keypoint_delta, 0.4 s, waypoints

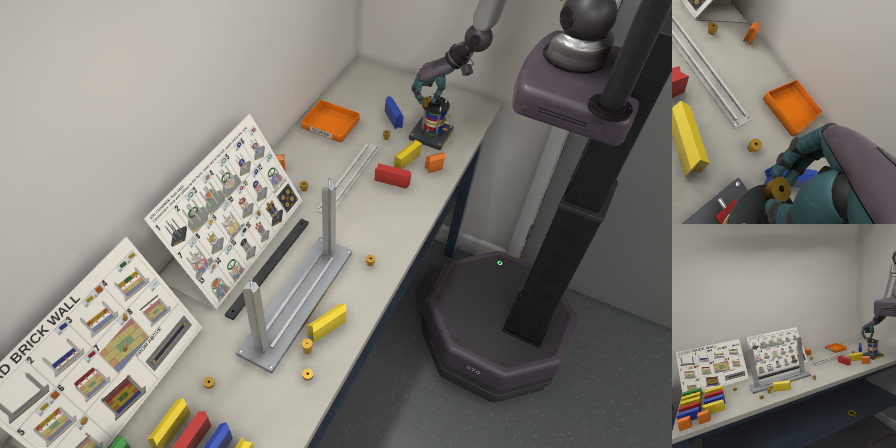R 283 1107 1447, 0 100 0, -99 0 12, 19, tips 15 31 125, 24 65 126, 6 65 126, -10 40 66, -21 39 60. Base. Camera 1258, 0 76 65, 100 0 0

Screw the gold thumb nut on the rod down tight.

R500500500482500501519500497t501517495i498492497m500492496r500500497l500500498 B500500500
